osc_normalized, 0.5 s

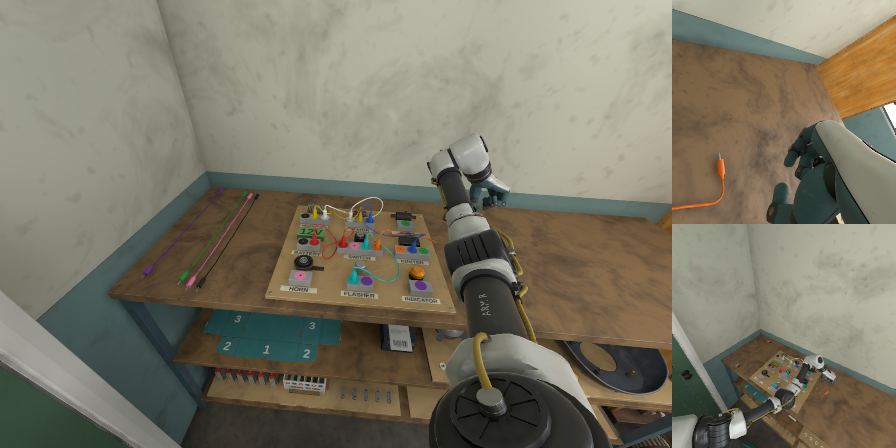R 273 -814 152, -23 5 -97, -29 -96 2, 10, tips 17 28 105, 18 64 107, 6 43 73, -10 40 65, -21 39 59. Base. Head -41 34. Camera 90 -65 561, 59 -54 -60, -65 -76 4

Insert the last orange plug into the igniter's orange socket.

[0.099, -0.014, -0.451, -0.263, -0.354, -0.368, 0.74, 0.000, 0.000, 0.000, 0.000, 0.000, 0.000, 0.000, 0.000, 0.000, 0.000, -0.001, 0.008, 0.000, 0.000, 0.000, 0.000, 0.000, 0.000, 0.000, 0.000]
